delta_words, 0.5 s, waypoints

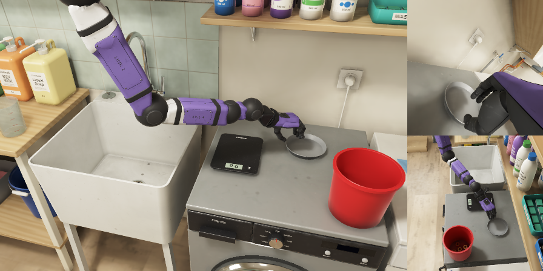R 302 723 1008, 30 95 10, 90 -32 30, 33, tips 15 22 121, 21 70 123, 4 71 123, -12 73 120, -28 75 108. Camera 1651, -1 58 82, 100 2 0

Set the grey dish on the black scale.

R left 4 down 36 away 16 ccw 1 close 7t500503501i500500500m500499500r500497500l500497500
